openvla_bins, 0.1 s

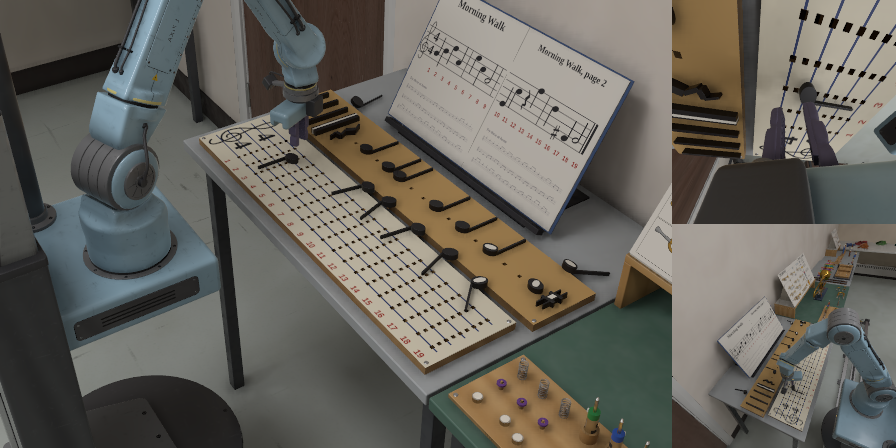R -69 -181 1855, 0 80 60, -54 51 -67, 20. Base. Camera 1038, -1 -79 -61

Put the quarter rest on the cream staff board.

141 119 136 128 111 115 60 128 128 128
